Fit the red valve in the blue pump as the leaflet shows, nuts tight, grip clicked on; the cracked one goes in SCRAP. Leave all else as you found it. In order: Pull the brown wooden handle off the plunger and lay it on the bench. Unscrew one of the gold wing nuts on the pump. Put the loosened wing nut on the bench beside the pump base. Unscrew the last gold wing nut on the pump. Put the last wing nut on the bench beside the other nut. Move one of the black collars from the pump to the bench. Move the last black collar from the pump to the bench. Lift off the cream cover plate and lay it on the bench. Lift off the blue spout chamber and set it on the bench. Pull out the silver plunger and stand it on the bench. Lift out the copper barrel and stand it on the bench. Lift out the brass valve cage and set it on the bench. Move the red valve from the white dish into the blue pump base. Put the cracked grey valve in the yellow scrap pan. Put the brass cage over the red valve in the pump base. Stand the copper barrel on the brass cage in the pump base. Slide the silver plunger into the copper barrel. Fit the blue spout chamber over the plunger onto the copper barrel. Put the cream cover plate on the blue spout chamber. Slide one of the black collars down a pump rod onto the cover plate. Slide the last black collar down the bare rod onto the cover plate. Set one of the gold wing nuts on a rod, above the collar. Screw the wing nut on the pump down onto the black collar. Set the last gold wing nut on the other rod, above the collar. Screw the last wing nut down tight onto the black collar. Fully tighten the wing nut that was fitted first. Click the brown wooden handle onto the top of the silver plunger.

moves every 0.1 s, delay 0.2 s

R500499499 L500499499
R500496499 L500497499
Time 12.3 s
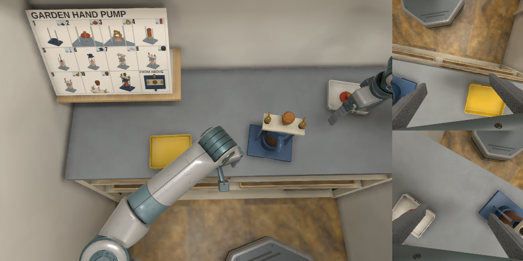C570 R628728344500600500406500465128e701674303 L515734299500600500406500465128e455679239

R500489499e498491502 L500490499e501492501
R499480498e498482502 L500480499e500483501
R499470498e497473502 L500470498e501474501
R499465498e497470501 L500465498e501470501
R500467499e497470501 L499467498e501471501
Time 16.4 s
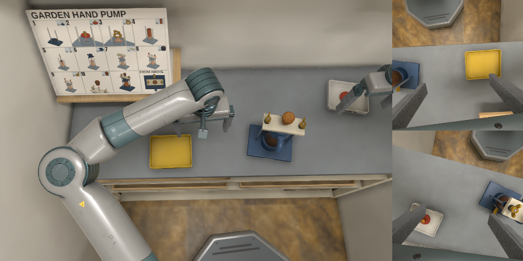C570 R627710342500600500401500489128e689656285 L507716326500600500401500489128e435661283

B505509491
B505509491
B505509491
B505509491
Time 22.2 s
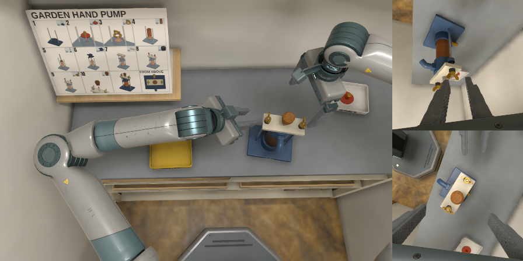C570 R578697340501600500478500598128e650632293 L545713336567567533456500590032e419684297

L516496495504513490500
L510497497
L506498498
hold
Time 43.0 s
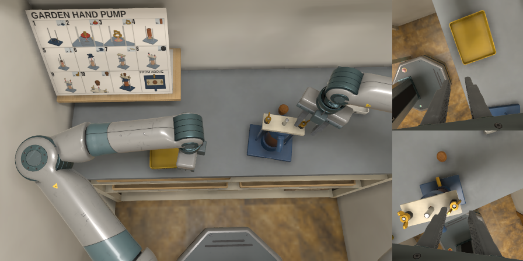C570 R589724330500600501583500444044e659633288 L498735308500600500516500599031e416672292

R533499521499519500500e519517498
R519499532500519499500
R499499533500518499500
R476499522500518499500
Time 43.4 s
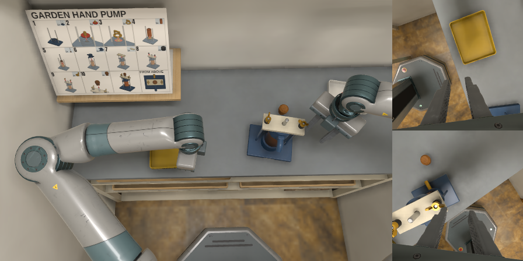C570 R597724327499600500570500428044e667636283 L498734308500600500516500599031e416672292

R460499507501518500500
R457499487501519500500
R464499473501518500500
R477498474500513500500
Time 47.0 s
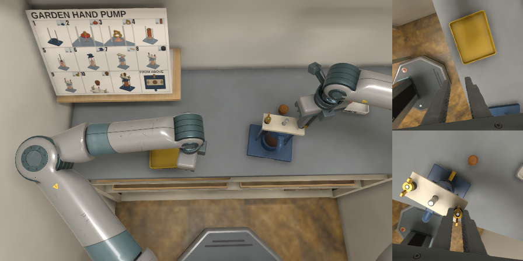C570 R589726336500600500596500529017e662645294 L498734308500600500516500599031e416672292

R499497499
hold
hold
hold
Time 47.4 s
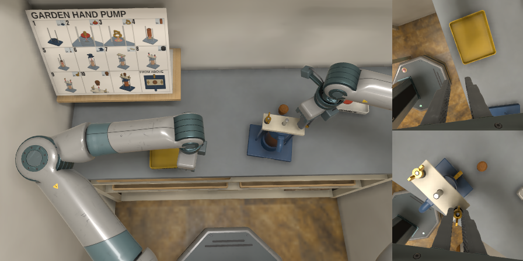C570 R589726336501600500587499549017e662647295 L499735308500600500516500599031e416672292

R501485500
R505475501500500501500
R521478506500497501500e512496489
R537494511500493500500
R544520513500491500500
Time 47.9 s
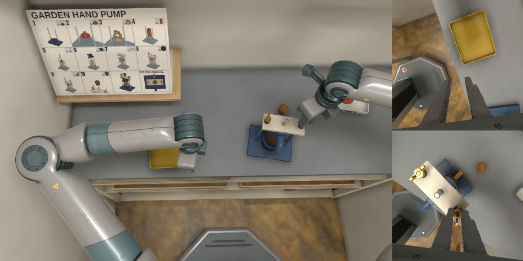C570 R589723336500600500587500549017e663646294 L498735308500600500516500599031e416672292

R542542512500489500500
R533559509500489500500
R525567507500488499500e514537505
R520570505501488499500e510537507
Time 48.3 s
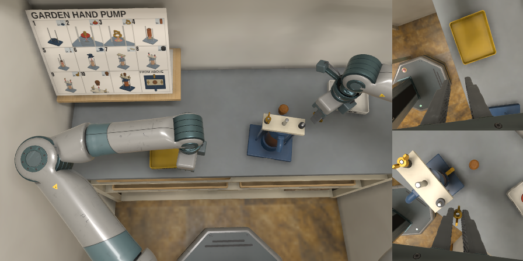C570 R601725340500600500583501556017e670650291 L498734308500600500516500599031e416672292

R518571504501488500500e508537507
R517571504501489500500e508539507
R517571504500489500500e506538507
R517568504500490500500e505536506
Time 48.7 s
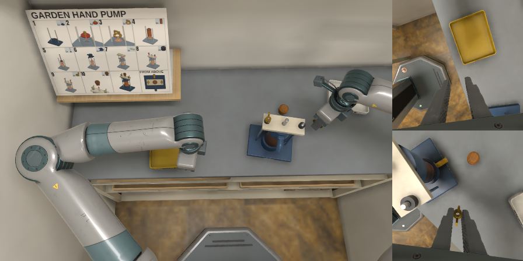C570 R608747342500600500575500566017e675662292 L498735308500600500516500599031e416672292

R515563504501490500500e501533507
R510553503501493500500
R506543501
R502531500
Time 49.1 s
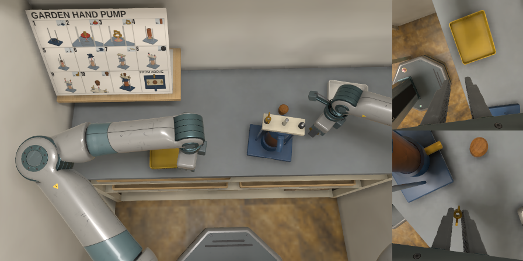C570 R613769344500600499567501575017e676673294 L499735308500600500516500599031e416672292

R501521499
R500512499
hold
hold
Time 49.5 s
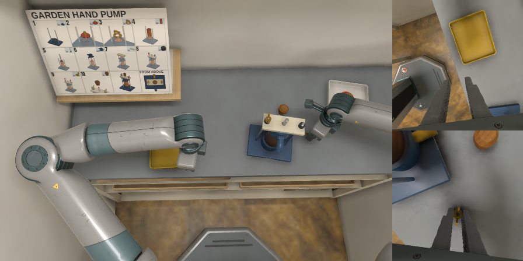C570 R615782344500600500564500577017e676680296 L498734308500600500516500599031e416672292

hold
hold
R500499499500500500517
hold
R500497499
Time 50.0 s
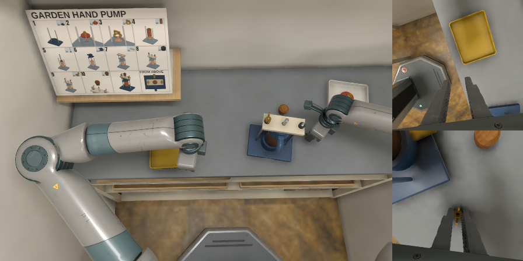C570 R615783344500600500564500577017e676681296 L498734308500600500516500599031e416672292

R500494499
R499483499
R499471499500501500500
R495457499500506500500
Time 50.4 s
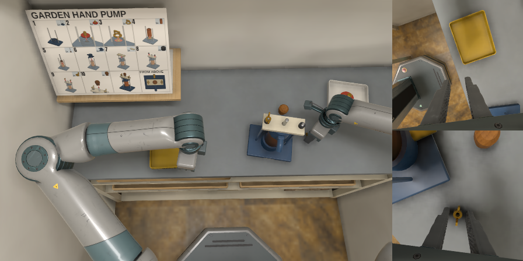C570 R615782344500600500564500577034e676680296 L498735308500600500516500599031e416673292

R491447498500511500500e498472496
R487439498500517500500e495467497
R485434497500520500500e491463498
R483431498500522500500
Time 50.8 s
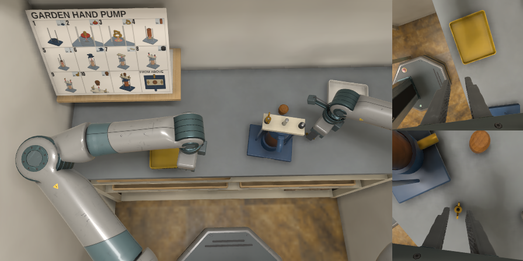C570 R614772344500600500568500574034e677675294 L499734308500600500516500599031e416672292

R482431497499522500500
R481431497499523500500
R480432497499523500500
R475433497500523500500
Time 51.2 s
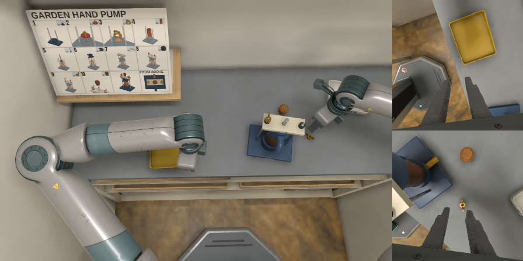C570 R609751344500600500582500557034e675663293 L498734308500600500516500599031e416672292

R468438496500523500500e473462504
R456449495500523500500e464463509
R445462495500523500500
R437476494500523500500
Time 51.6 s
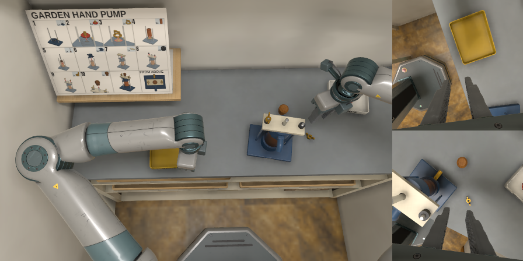C570 R602730343500600500594500534034e669652292 L499734308500600500516500599031e416672292

R432485494500523500500
R432492494500523500500
R434496494500522500500e443484519
R444498494500518500500e451487515
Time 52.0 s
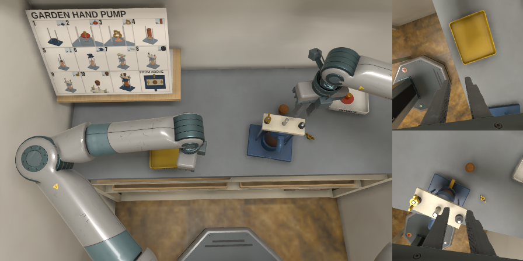C570 R583720342500600500600500509034e655642297 L498735308500600500516500599031e416672292

R457499495500514501500
R474499496500509501500
R487500498
hold
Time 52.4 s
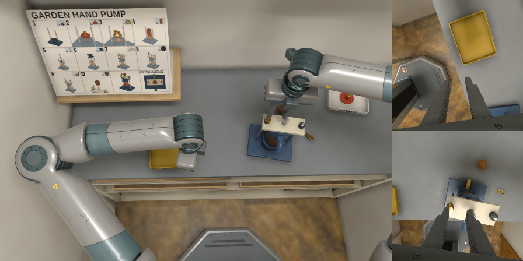C570 R564719340501600500599499488034e639637302 L498734308500600500516500599031e416672292

hold
hold
hold
R501510499
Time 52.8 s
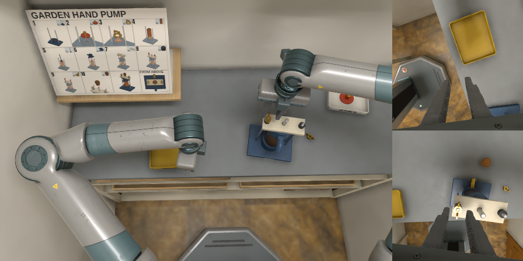C570 R561719340500600500599500483034e636637303 L498735308500600500516500599031e416672292

R501520499
R501525498
R500521499
R500513499
hold
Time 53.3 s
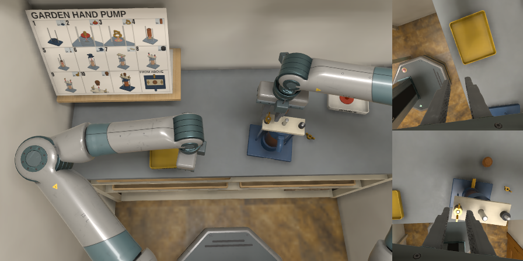C570 R561724340500600500599500483034e636639304 L498735308500600500516500599031e416672292

hold
hold
R501499498500500500473
hold
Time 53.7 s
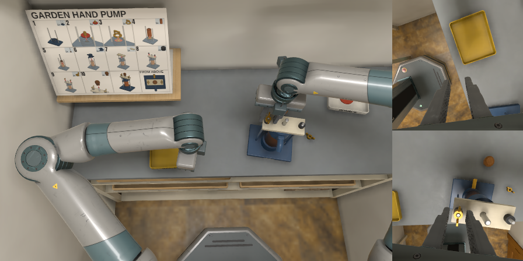C570 R561727340500600500599500484034e636641305 L498735308500600500516500599031e416672292

hold
hold
R500499499500497500500
R500499499500483500500
R500499499500466500500
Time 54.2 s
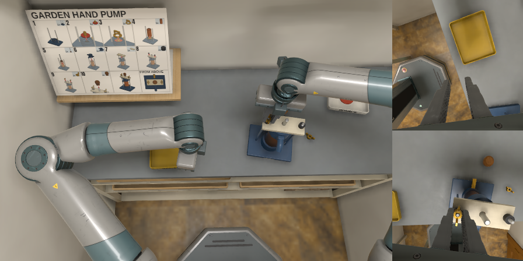C570 R561728340500600500599500484017e636641305 L498735308500600500516500599031e416672292

R500499499500452500500e504515507
R499499499500445501500
R499499500500443501500
R499499499500442501500
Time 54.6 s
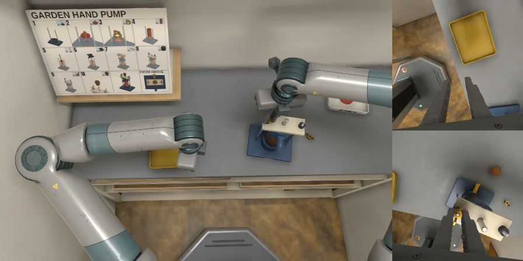C570 R561727340501600500598499518016e637643306 L498734308500600500516500599031e416672292

R499499499500442501500e504517506
R499500499500445501500
R499500499500459501500
hold
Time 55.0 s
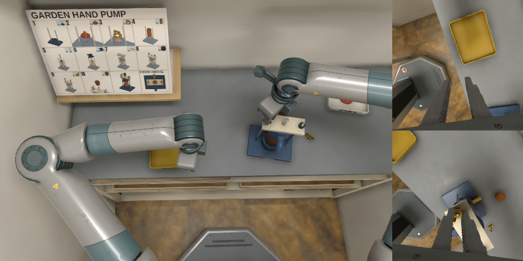C570 R561727340501600500570500572016e639648308 L498735308500600500516500599031e416672292

hold
hold
hold
hold
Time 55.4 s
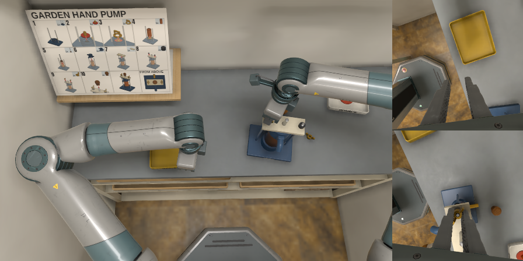C570 R561727340500600500548500588016e639651309 L498734308500600500516500599031e416672292

R500499499500500500500
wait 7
R500499499500500500528
hold
hold
hold
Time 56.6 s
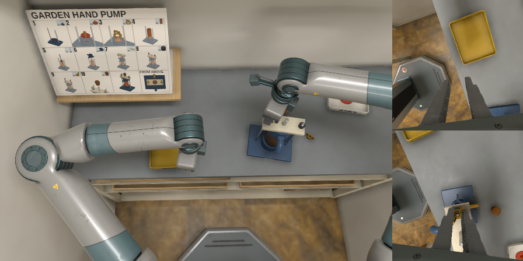C570 R561727340501600500547500588018e639651309 L498734308500600500516500599031e416672292

hold
R498497498
R492492496500500501500
R480490497500503501500
R467492498500509501500
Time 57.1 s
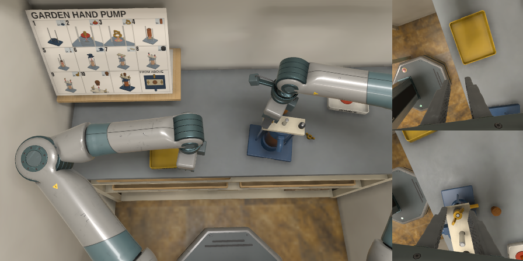C570 R561727340501600500547500588044e639651309 L498735308500600500516500599031e416672292

R466495491500514500500
R475498479500517500500
R494498468500518500500
R514498464501518500500
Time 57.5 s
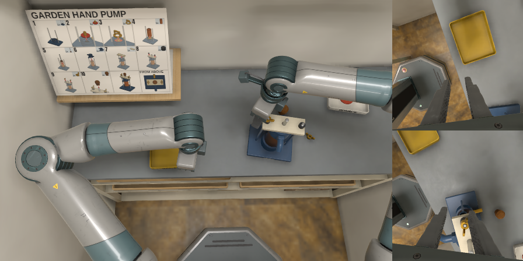C570 R552725339500600500555500583044e633649310 L498735308500600500516500599031e416672292

R530498473500519500500e528490486
R537499489500519501500e532495486
R531499511500519501500
R517499531499519500500
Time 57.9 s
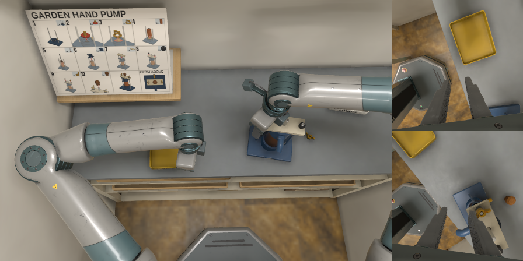C570 R555725329500600500571499571044e635645307 L498734308500600500516500599031e416672292

R498499541499519500500
R479499542500519499500
R467499529501518500500
R462499510501518499500
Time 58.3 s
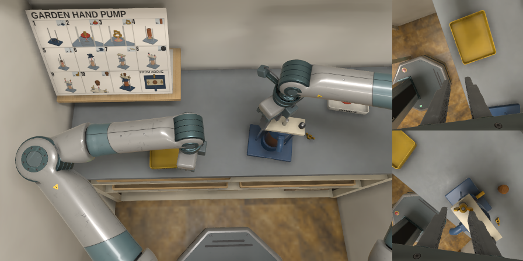C570 R560725338500600499584501554044e639645306 L498734308500600500516500599031e416673292

R470499487501518500500
R484498469501518500500e489485495
R502498462501518500500
R520499464500519500500
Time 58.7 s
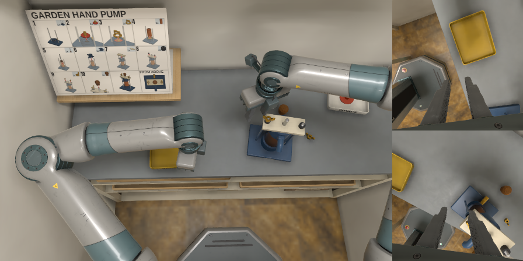C570 R550725342500600499593500536044e628645309 L498735308500600500516500599031e416673292

R529499481500519501500
R533499503500519501500
R526499526500518500500
R515499542499518500500
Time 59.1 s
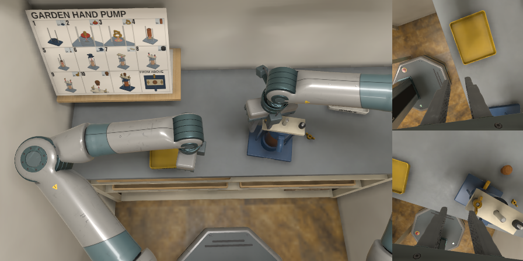C570 R554724332500600500599500517044e632639305 L498734308500600500516500599031e416673292

R498499545499518500500
R482499539500519500500
R472499518501519499500
R468499495501519499500e467491503
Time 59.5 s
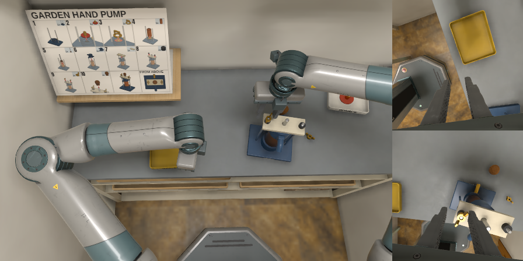C570 R558724344499600499600501497044e634641306 L498735308500600500516500599031e416673292

R474498475502518500500e480484496
R487498462501518500500e494481490
R506498463501518501500
R523499474500519501500
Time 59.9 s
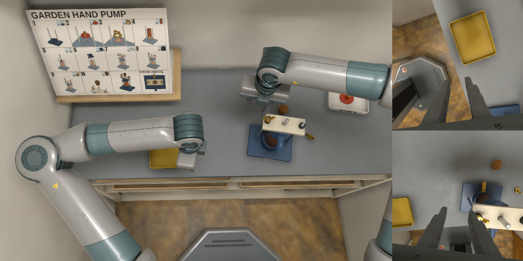C570 R549724344500600500597500476044e624640307 L498735308500600500516500599031e416672292

R535499495500519500500
R538499517499519500500
R531499534499518500500
R517499544499518500500
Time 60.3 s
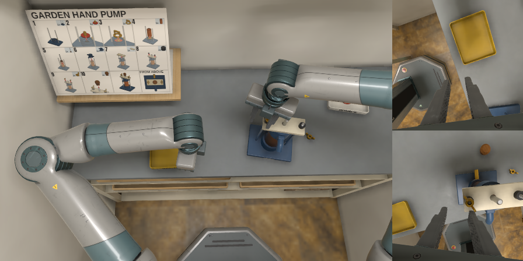C570 R555724337500600501590500457044e630634303 L498734308500600500516500599031e416673292

R498499539500518500500
R479499525500518499500
R468499503501519499500
R465499483501519499500
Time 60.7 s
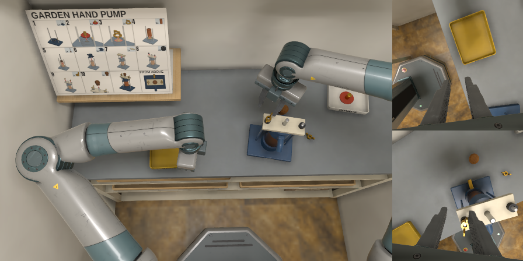C570 R560724349500600499580500440044e631637304 L498735308500600500516500599031e416673292

R476498469501519500500
R493498463501518501500
R516498471501518501500e515483486
R536499484500518501500e528488485
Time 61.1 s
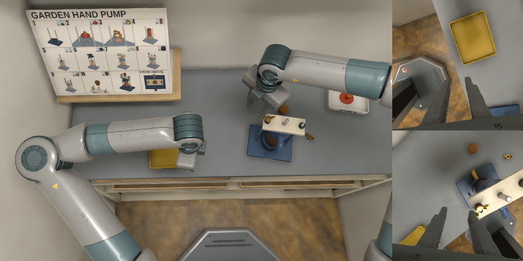C570 R550724345501600500566499425044e622635305 L498735308500600500516500599031e416673292

R543499502499519500500e528496490
R541499520499519500500e522504497
R530499525499515500500
R517499519
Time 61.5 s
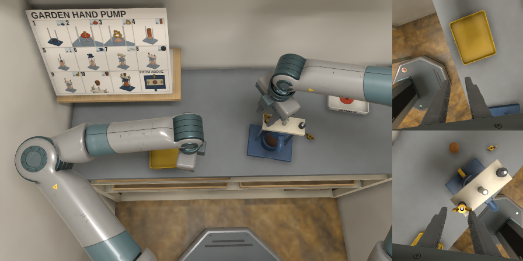C570 R560724341500600500549500413044e629630300 L498734308500600500516500599031e416673292

hold
hold
hold
hold
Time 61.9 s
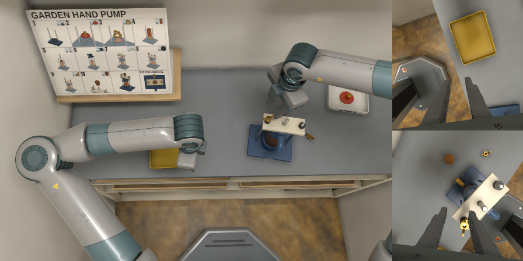C570 R565724347499600499540500408044e632631300 L498735308500600500516500599031e416673292

R500500498501501500500
R496500492501502500500
R491500485500504500500
R488500479500505500500
R487502478500505500500
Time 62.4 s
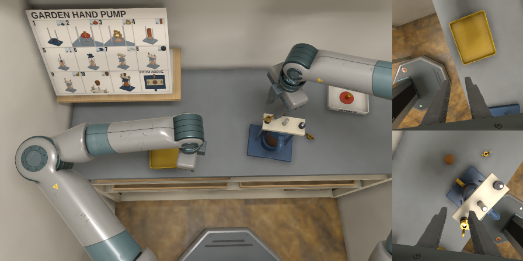C570 R565724347500600500539500408044e632631300 L498735308500600500516500599031e416673292

R491505484
R495507490
R499506496
hold
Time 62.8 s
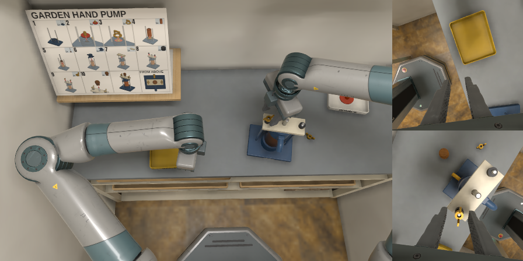C570 R561725341500600500534500406044e630628299 L498734308500600500516500599031e416672292

hold
hold
R501499498500500500464
hold
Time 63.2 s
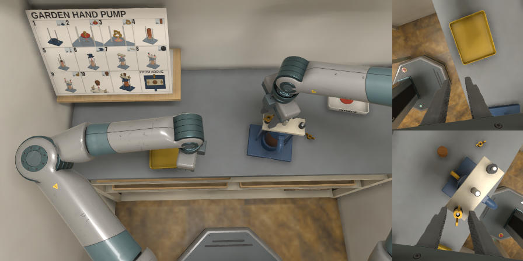C570 R561726340500600500534500406044e630629299 L498735308500600500516500599031e416673292

hold
hold
R501499499500490500500
R501499499500471500500
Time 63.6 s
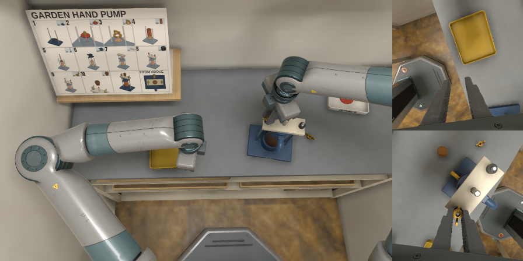C570 R561726340500600500534500406017e630629299 L498735308500600500516500599031e416673292

R501499499500454500500
R501499499500443500500
R500499499500439500500
R500499499500438500500e509522511
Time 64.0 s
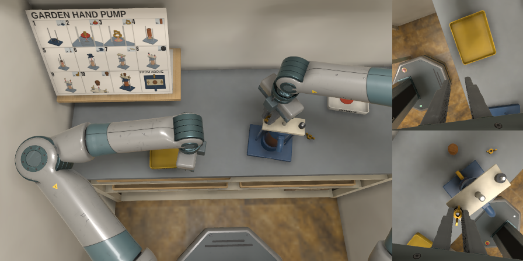C570 R561726340500600500561500421017e631631300 L498735308500600500516500599031e416673292

R500499500500437500500
R500499500500437500500
R500499500500437500500
R499500500500437501500e506520509
